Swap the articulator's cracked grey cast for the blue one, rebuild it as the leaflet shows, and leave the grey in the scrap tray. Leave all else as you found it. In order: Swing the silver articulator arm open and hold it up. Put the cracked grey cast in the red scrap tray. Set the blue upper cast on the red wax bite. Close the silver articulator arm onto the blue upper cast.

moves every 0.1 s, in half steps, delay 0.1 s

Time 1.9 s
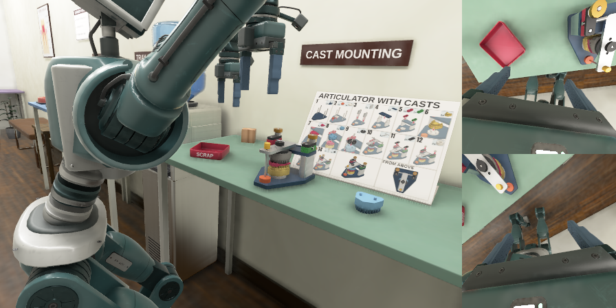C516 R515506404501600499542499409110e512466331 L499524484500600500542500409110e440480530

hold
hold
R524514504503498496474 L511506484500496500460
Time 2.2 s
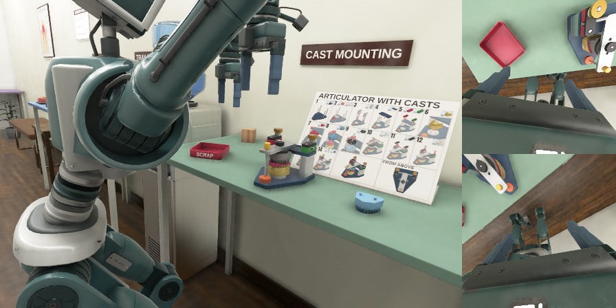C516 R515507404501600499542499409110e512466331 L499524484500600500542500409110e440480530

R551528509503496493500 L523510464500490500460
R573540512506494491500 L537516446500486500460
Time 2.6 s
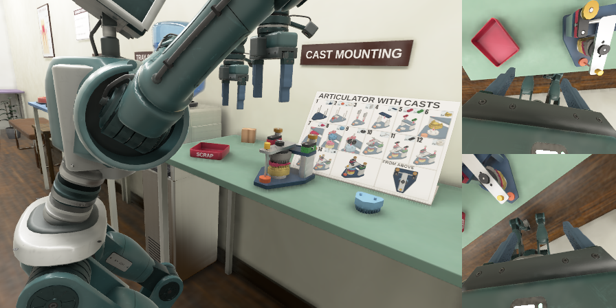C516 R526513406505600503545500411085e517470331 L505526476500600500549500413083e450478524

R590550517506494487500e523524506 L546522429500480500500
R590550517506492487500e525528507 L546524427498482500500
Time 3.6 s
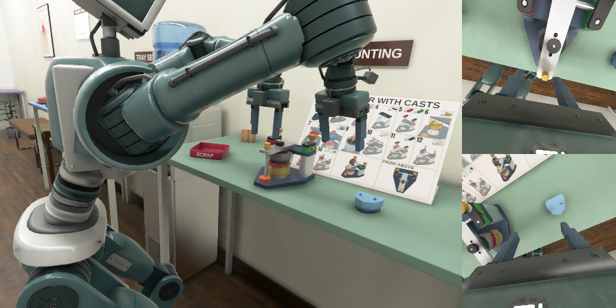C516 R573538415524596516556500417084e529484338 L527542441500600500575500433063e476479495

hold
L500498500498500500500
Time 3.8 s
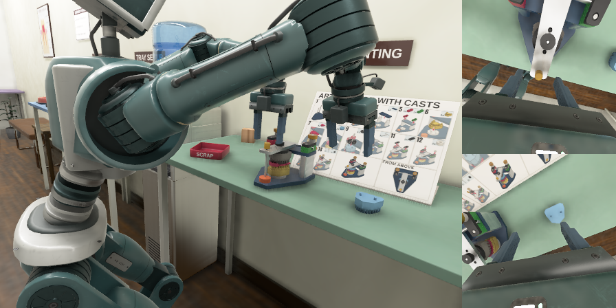C516 R576540416525595517556500417084e530485339 L528543439500600501575500434063e477480494

hold
R500500500
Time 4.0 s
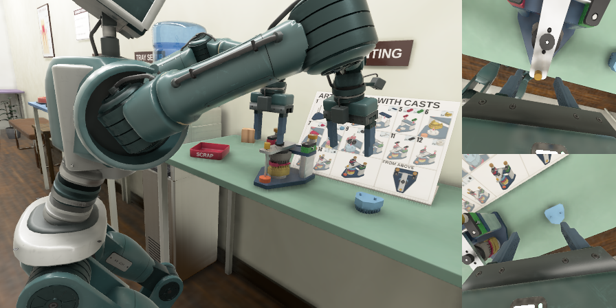C516 R576540416525595517556500417084e529485339 L528543439500600500575500434063e477480495

hold
L500510500
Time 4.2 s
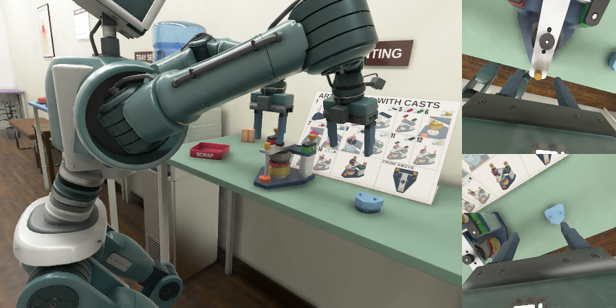C516 R576540416525595517556500417084e529485339 L528543439500600500575500434063e477480495

L500526500
L500538500
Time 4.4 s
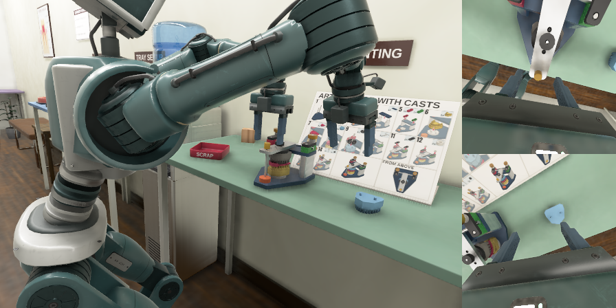C516 R576540416525595517556500417084e529485339 L528545439500600500575500434063e477480495

L500540502
L500536500
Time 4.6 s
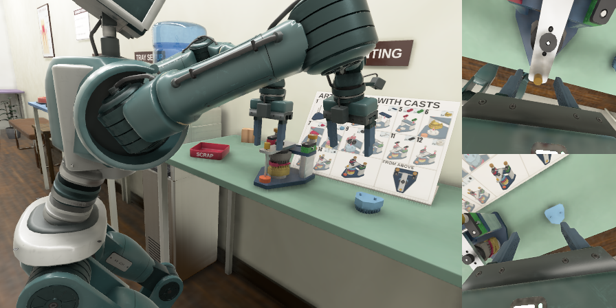C516 R576540416525595517556500417084e529485339 L528549439500600500575500434063e478482495

L498528500500500502500
L500518500
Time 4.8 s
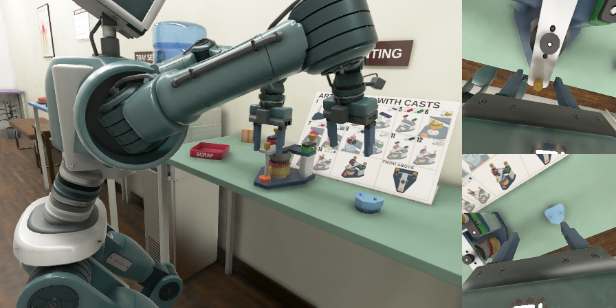C516 R576540416525595517556500417084e529485339 L528553439500600500575500434063e479483495

hold
hold
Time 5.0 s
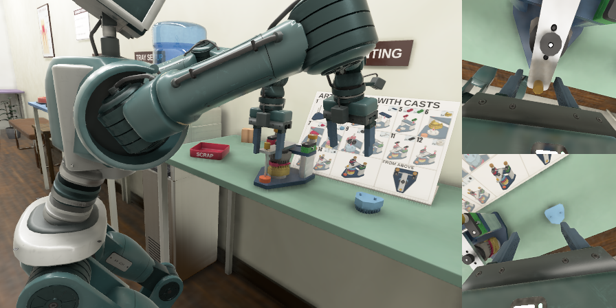C516 R576540416525595517556500417084e529485339 L528554439499600500575500434063e479485495

hold
L500500500500500500476
hold
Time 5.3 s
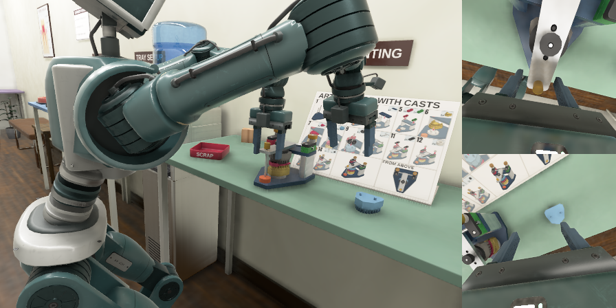C516 R576540416525595517556500417084e529485339 L528554439499600500575500434063e479485495

hold
hold
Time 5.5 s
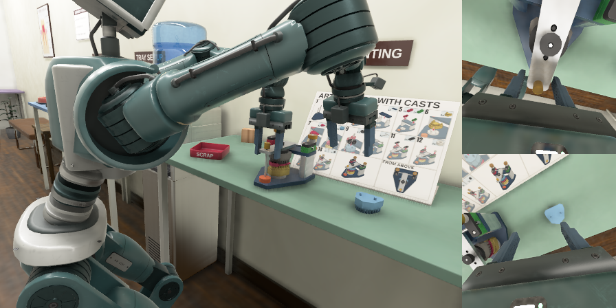C516 R576540416525595517556500417084e529485339 L528554439499600500575500434050e479485495

hold
hold
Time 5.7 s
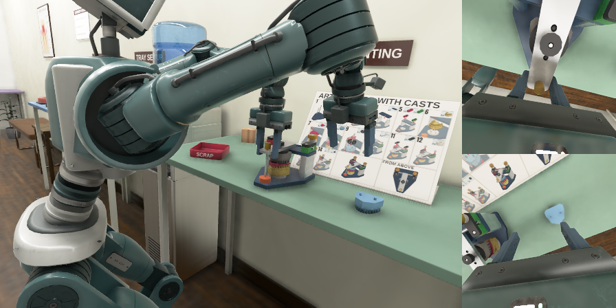C516 R576540416525595517556500417084e529485339 L528554439499600500575500434040e479485495

L500496500
L500488500
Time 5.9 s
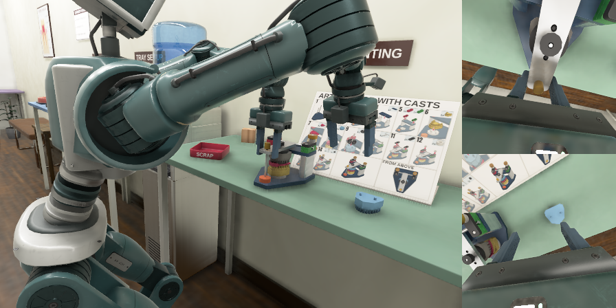C516 R576540416525595517556500417084e529485339 L528554439499600500575500434040e479485495

L502476502
L502468502
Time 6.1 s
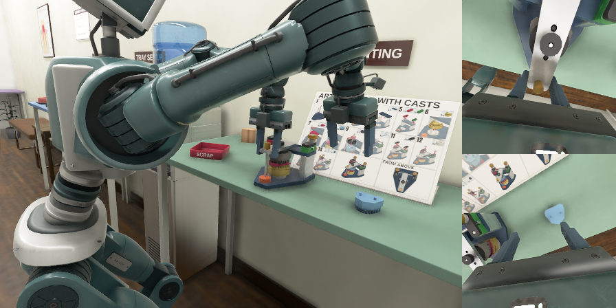C516 R576540416525595517556500417084e529485339 L528553439499600499575500434041e479484495

L503458505
L508444510
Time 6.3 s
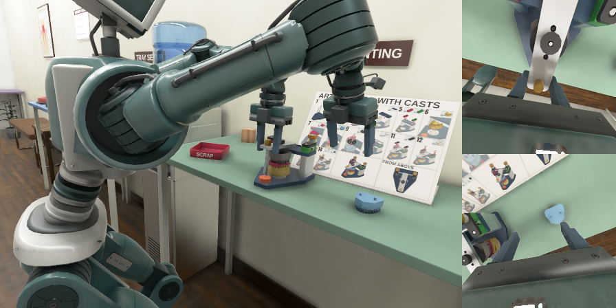C516 R576540416525595517556500417084e529485339 L528550440499600499575500434041e478483495

L513434517
L518434522e489476494
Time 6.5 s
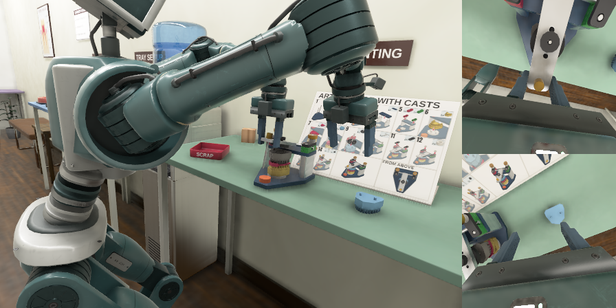C516 R576540416525595517556500417084e529485339 L529543441499600499575500434041e477481495

L523436529e489478492
L528440534e493484493
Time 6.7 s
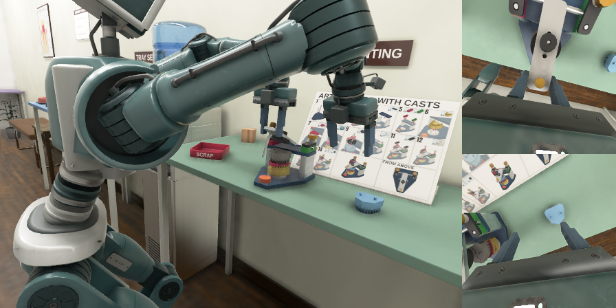C516 R576540416525595517556500417084e529485339 L531538443499600499575500434041e477479495

L533444539
L537452543
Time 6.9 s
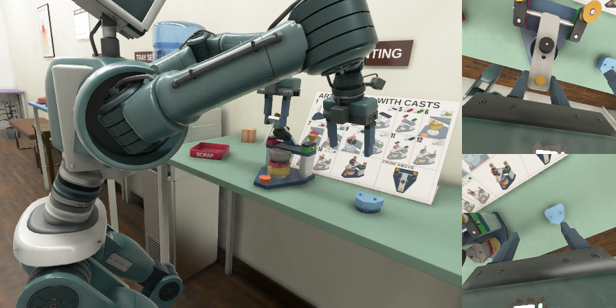C516 R576539416525595517556500417084e529485339 L535530447499600499575500434041e476477494

L540460546
L541468550
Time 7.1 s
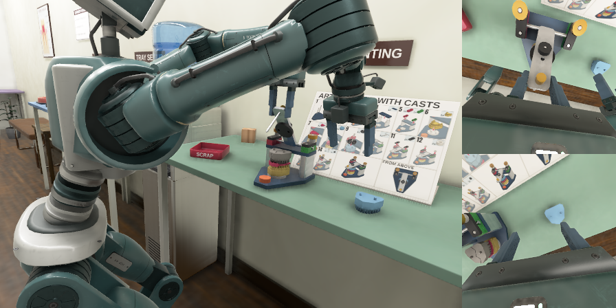C516 R576539416525595517556500417084e529485339 L538526451499600499575500434041e476477493

R488504510503498496500 L542478548
R466508528507494493500 L537486543
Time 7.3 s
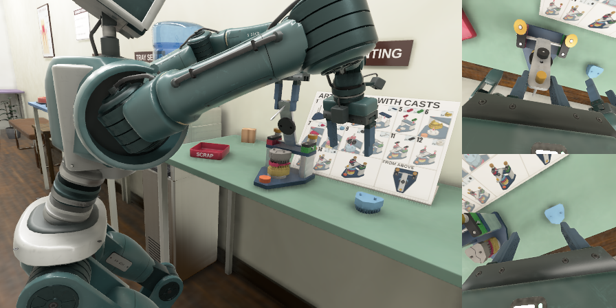C516 R575540416526595517556500417084e529485338 L543522457499600499575500434041e478479491

R443512546510488488500e494492497 L530494534
R424516559513486484500e494488501 L522496526
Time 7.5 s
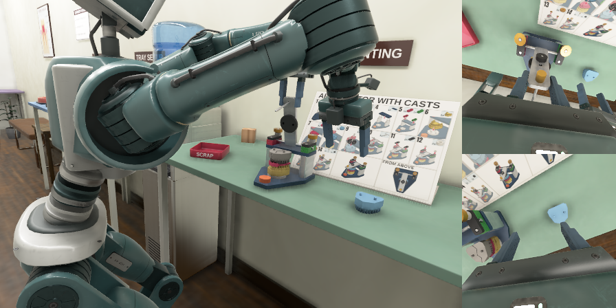C516 R571541420528594521559501419084e529484338 L547520461499600499575500434041e479480489

R415520565515484483500e496488509 L513500517
R410522569517482483500
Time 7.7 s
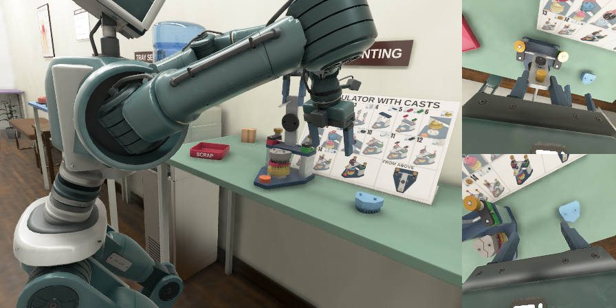C516 R565542425532591525562500422084e529483338 L549520463499600499575501434041e480481489

R410520569517484483500
R410520569517484483500
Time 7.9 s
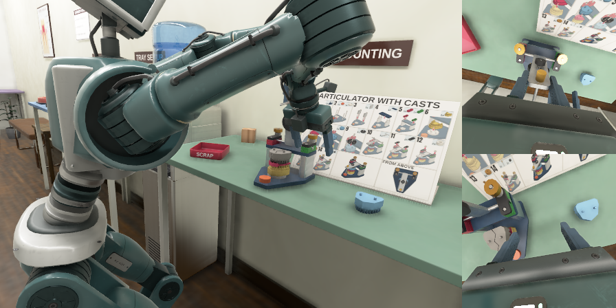C516 R553545434537586535568501427084e529482342 L549520464499600500575501434041e480481488

R417518564515484484500
R431516552512486488500
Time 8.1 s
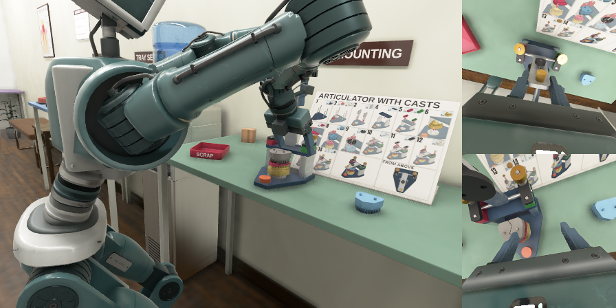C516 R546547439540582541571500430084e530481345 L549520464499600500575500434041e480481488

R453510536510492492500e505494538
R479504516
